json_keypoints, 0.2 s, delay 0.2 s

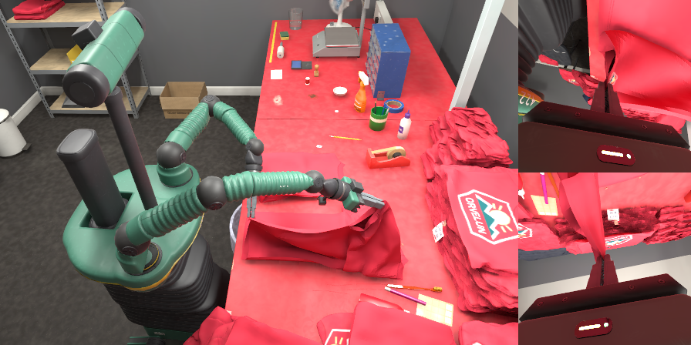R 825 37 326, 84 19 -50, -22 98 0, 3. L 379 84 171, 1 -74 -67, 100 1 0, 4. Base. Camera 592 -858 1275, -13 72 -68, 99 13 -5
{"right": {"points": [724.2, 14.2, 386.3, 827.9, 25.7, 325.9, 822.9, 47.7, 325.9]}, "left": {"points": [378.5, 173.5, 251.2, 391.1, 84.3, 171.1, 367.4, 84.0, 171.2]}, "base": [0.0, 0.0, 0.000]}

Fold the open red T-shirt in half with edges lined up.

{"right": {"points": [721.7, -29.2, 387.5, 825.9, -23.1, 327.1, 822.0, -0.4, 327.1]}, "left": {"points": [384.2, 146.3, 251.2, 391.3, 56.2, 171.5, 370.2, 57.0, 171.6]}, "base": [1.2, 10.1, 0.041]}
